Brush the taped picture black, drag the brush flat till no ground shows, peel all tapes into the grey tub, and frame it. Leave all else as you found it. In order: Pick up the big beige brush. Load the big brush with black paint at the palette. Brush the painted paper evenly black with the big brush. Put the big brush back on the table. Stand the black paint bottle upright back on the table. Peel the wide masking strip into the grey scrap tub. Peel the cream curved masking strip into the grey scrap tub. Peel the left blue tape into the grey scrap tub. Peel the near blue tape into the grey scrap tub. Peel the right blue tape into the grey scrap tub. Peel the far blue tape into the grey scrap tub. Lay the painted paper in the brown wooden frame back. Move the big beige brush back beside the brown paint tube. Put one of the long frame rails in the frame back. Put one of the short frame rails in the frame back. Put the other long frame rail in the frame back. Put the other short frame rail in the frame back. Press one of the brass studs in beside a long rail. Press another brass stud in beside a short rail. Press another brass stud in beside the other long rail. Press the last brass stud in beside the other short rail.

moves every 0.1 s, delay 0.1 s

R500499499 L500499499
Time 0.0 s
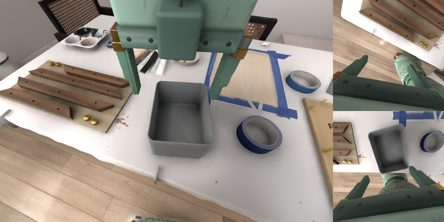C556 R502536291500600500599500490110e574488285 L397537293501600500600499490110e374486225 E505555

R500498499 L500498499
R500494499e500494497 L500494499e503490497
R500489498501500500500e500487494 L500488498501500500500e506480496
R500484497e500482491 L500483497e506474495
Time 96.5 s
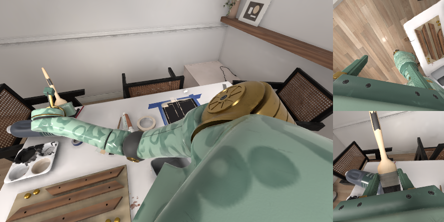C545 R383601363455547576586500551050e477589307 L379542176500600501548499588110e438479134 E438545

hold
B501501501
B504502504
B509505508
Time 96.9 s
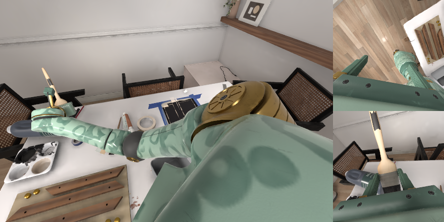C546 R383602363455547576586500551050e477589307 L379542176500600501548499588110e438479134 E438545

B514508512
B517510515
B520512518
B522513520
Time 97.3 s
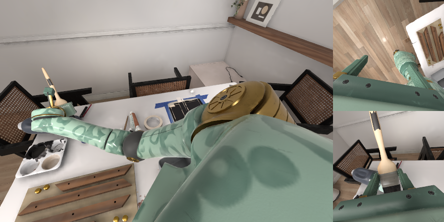C546 R383602363455547576586500551050e477589307 L379542176500600501548499588110e438479134 E438545

B524514521
B524514521
B523514521
B522514520
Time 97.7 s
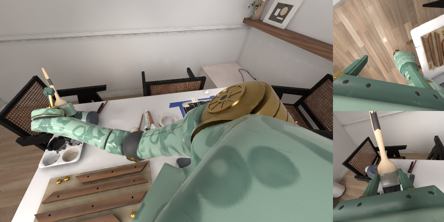C546 R383602363455547576586499551050e477589307 L379542176500600501548499588110e438479134 E438545

B520512517
B517509514
B513507512
B508505508
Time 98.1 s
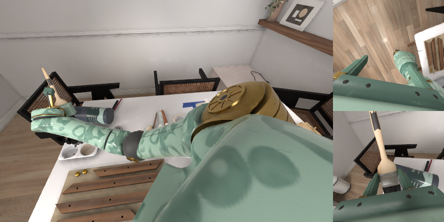C545 R383602363456547576586499551050e477589307 L379542176500600501548499588110e438479135 E438545

B503502503
hold
hold
hold
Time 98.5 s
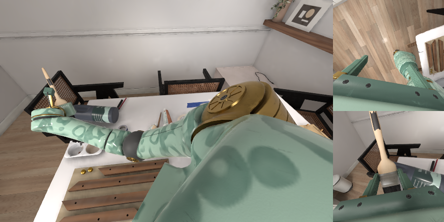C545 R383602363455547576586500551050e477589307 L379542176500600501548499588110e438479134 E438545

hold
hold
hold
R500518499
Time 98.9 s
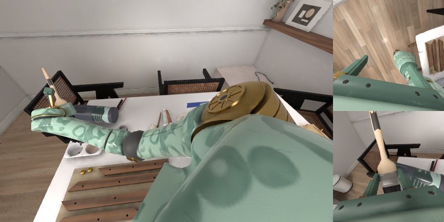C545 R383602363455547576586500551050e477589307 L379542176500600501548499588110e438479134 E438545

R500537497
R500540498
R500536499
R501534499
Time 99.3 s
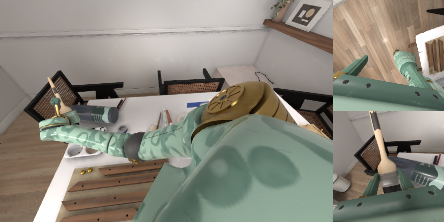C545 R383614363455547576586499551050e478590307 L379542176500600501548499588110e438479134 E438545

R501530499
R500518499
hold
hold
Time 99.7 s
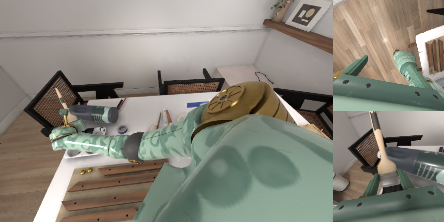C546 R383627362455547576586499551050e477590306 L379542176500600501548499588110e438479134 E438545

hold
R501499500
hold
hold
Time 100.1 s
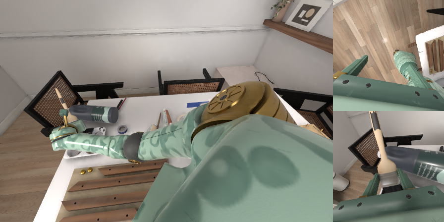C545 R383627362455547576586500551050e478590306 L379542176500600501548499588110e438479134 E438545

hold
hold
R500476500
R503456501e507505503
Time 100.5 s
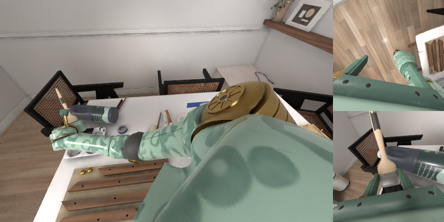C545 R383627362455547576586500551050e478590306 L379542176500600501548499588110e438479134 E438545

R519460508500499504500e522515509
R536473517501498508500
R544479521500498509500
R546481520499499508500
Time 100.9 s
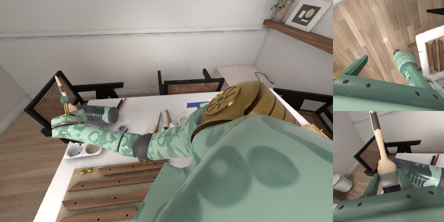C545 R391611366451545575585505553050e487596310 L379542176500600501548499588110e438479134 E438545

R546483519499499506500
R547485519499499505500e543511514
R548486519498500504500e543507514
R549488518497500504500e542505512
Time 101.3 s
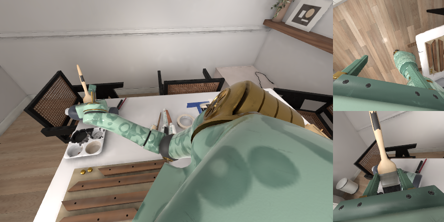C545 R411603374445541573583514554050e507604315 L379542176500600501548499588110e438479134 E438545

R550490516497500503500e542503510
R550492515496501501500e542500509
R551493514496501500500e541498507
R552495513496501499500e542496505
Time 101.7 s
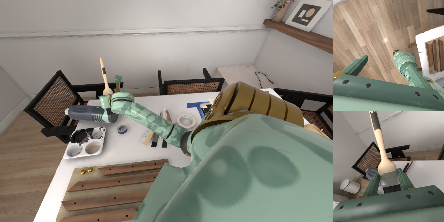C546 R433599381444543571582520553050e525605319 L379542176500600501548499588110e438479134 E438545

R553497511495502499500e543494504
R553499509495502498500
R553501507495502497500
R554502506495503496500
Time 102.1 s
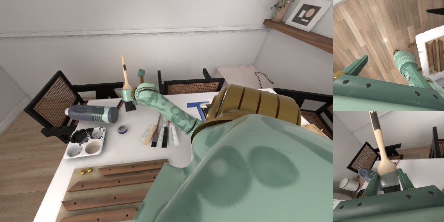C546 R455598385445549568583522551050e544602321 L379542176500600501548499588110e438479134 E438545

R555504504495504495500
R555506502494504495500
R555507499494504495500
R555508497495505494500
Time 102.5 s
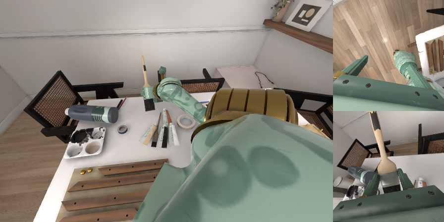C546 R479599386452558566587521545050e562598317 L379542176500600501548499588110e438479134 E438545

R554509495495505494500
R554510493495505494500
R554511490495506494500
R554512488495506494500
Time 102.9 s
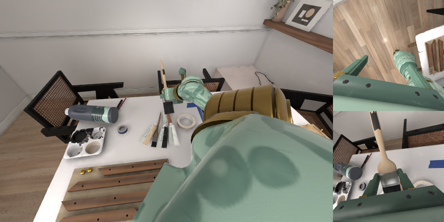C546 R503603384461566564591516538050e577592307 L379542176500600501548499588110e438479134 E438545

R552512486496506494500
R552512485496506494500
R552513483497506494500
R551513481497506495500
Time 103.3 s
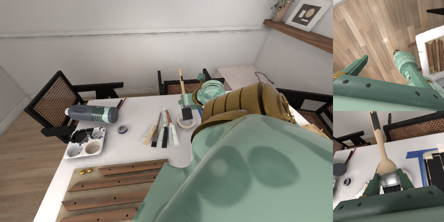C545 R526608378473573562595510530050e587586292 L379542176500600501548499588110e438479134 E438545

R549513479497507495500
R548513477498507495500
R547513476498506496500e495493455
R547513475498506496500e488498454
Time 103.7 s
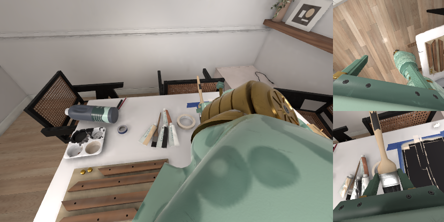C546 R547614368484577561598504520050e592579272 L379542176500600501548499588110e438479134 E438545

R546513474499506496500e483500456
R542511475499506497500e481501461
R525507484e488500478
hold
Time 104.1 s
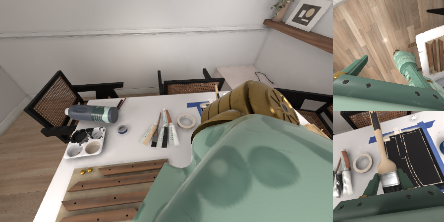C545 R567619357494579560599499512050e585578253 L379542176500600501548499588110e438479134 E438545

hold
hold
R500499500
hold
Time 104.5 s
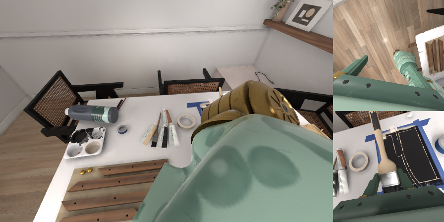C546 R569620356494580560599499511050e584578251 L379542176500600501548499588110e438479134 E438545

R499507505
R498521513499501500500
R498528516499501499500
R498528512498500499500
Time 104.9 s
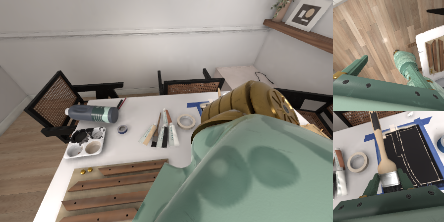C545 R569624358495580560599499510050e583581254 L379542176500600501548499588110e438479135 E438545

R499526507498500500500
R500525505498500500500
R500519507498500500500
R499509510
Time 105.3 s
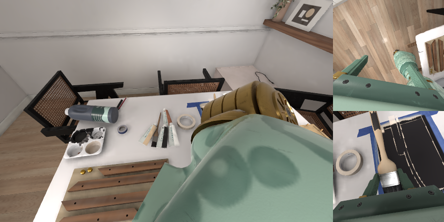C545 R568636363495582557599499510050e581587260 L379542176500600501548499588110e438479134 E438545

R499502511
R499499512e498506511
R498499517
R496499527
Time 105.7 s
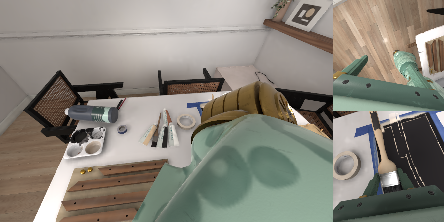C545 R568639367495583556599499510050e580590265 L379542176500600501548499588110e438479134 E438545

R496500533
R496500534
R496499534
R496499534
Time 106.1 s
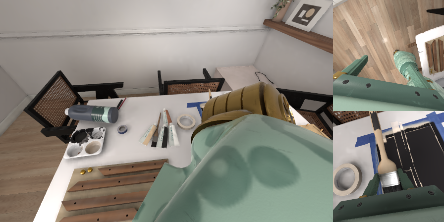C546 R566639381495583556599499510050e581593279 L379542176500600501548499588110e438479134 E438545

R496499534
R496499534
R496499534
R496499534
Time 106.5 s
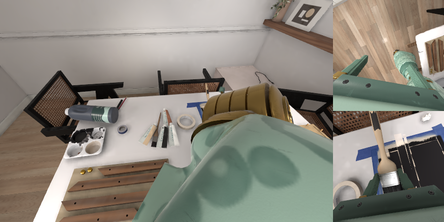C545 R565639396495583556599499510050e580593294 L379542176500600501548499588110e438479134 E438545

R496499533
R496499534
R496499534e487497532
R497499533
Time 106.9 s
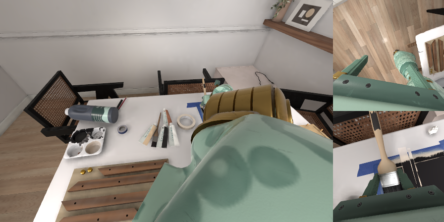C545 R563639412495583556599499510050e576592309 L379542176500600501548499588110e438479134 E438545

R496499533
R496499534
R496500534
R495500534
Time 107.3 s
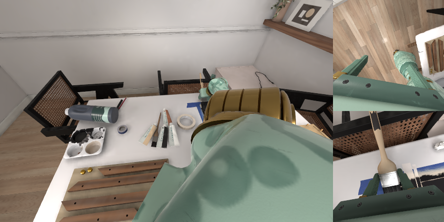C545 R561639427495583556599499510050e570588324 L379542176500600501548499588110e438479134 E438545

R497491524501500500500
R500477507502500500500
R501469496503500500500
R501467493503500501500
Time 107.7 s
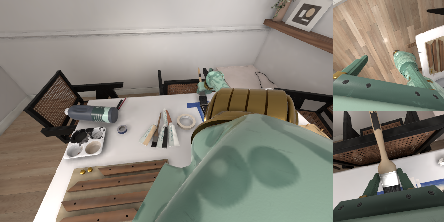C546 R560634437496582557599498510050e566583333 L379542176500600501548499588110e438479134 E438545

R501474496503500501500
R500488498
R500498499500500500500
hold
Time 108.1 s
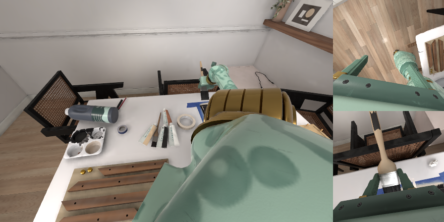C545 R560624435495580560599499510050e570583330 L379542176500600501548499588110e438479134 E438545

hold
R494498499499493497500
R488497499497486494500
R486497498496484492500
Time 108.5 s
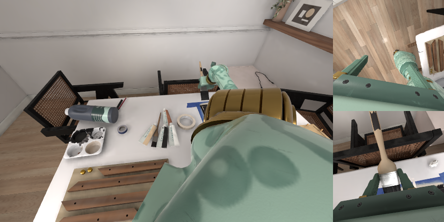C546 R559624435494580559599497514050e570583330 L379542176500600501548499588110e438479134 E438545

R485496498496483492500
R485495498497483493500
R485496497497484493500
R485496498496484493500
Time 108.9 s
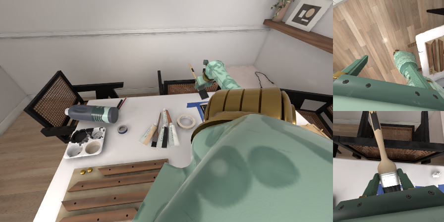C546 R553623434490585552591487539050e571579334 L379542176500600501548499588110e438479134 E438545

R485496498496484493500
R484496498496484493500
R484497497496484493500
R485498497497484493500
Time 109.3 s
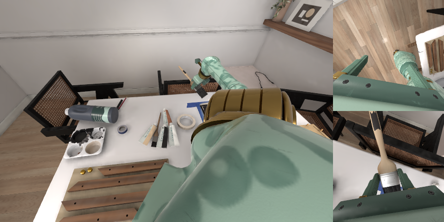C546 R545621433487590543574480564050e569573340 L379542176500600501548499588110e438479134 E438545

R484499498497484493500
R484501498496484493500
R484503497496484492500
R485505497497484492500
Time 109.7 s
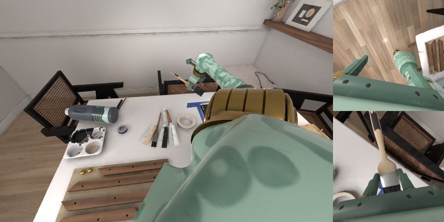C546 R539621432488593535556477579050e566570343 L379542176500600501548499588110e438479134 E438545

R484507498497484493500
R485511498496484493500
R485514498497484493500
R485517498497484493500
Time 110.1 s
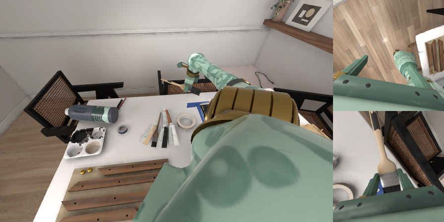C546 R531626431492596526529477593050e559568349 L379542176500600501548499588110e438479134 E438545

R485521497497484492500
R485525497498484492500
R487528498498485493500
R492524499499491496500
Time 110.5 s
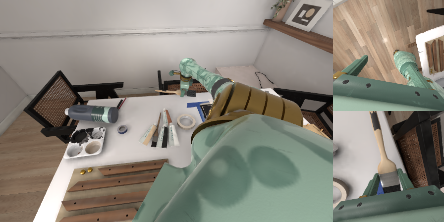C546 R525635430497598521505479598050e551570351 L379542176500600501548499588110e438479134 E438545

R497518500
R500516500
R501514500500500500520
R500508500
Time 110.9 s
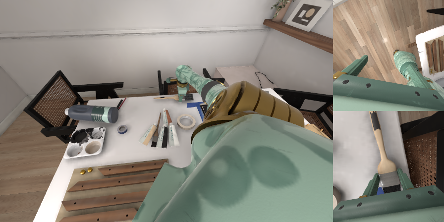C546 R523644430499598519496481598050e543573352 L379542176500600501548499588110e438479134 E438545

hold
hold
R500499499
R501487497
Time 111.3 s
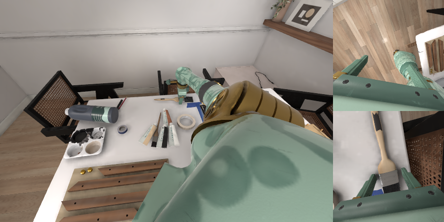C545 R523646430500598519496481598070e541573352 L379542176500600501548499588110e438479134 E438545

R501472495
R501465493
R501468493
R501480496
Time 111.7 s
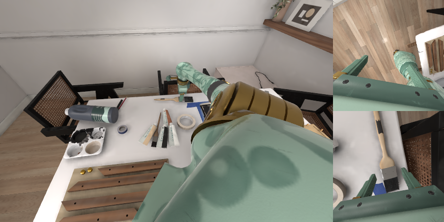C545 R523637428500598520496480598070e550571351 L379542176500600501548499588110e438479134 E438545

hold
hold
R500499500
hold
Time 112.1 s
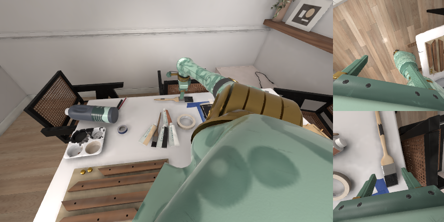C546 R524632427500598519496481598070e553569351 L379542176500600501548499588110e438479134 E438545

hold
hold
R501499500
hold
